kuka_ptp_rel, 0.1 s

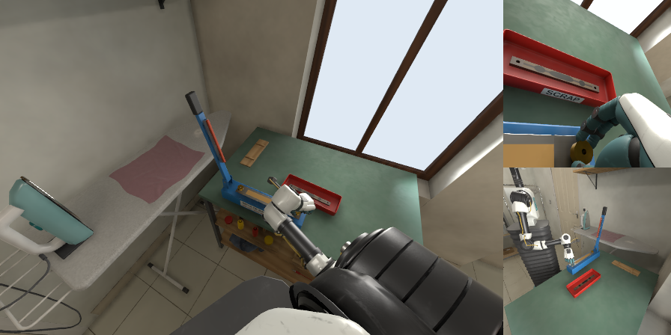R joints -11 19 104 -19 -95 92, 303 -430 96, 1 0 -100, -1 -100 0, 20, tips 14 28 124, 23 63 125, 6 64 125, -10 43 56, -22 42 51. Torso joints 449. Base. Head -33 46. Camera 59 -47 793, 58 -37 -72, -54 -84 0

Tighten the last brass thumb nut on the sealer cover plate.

GRIP(5.2)
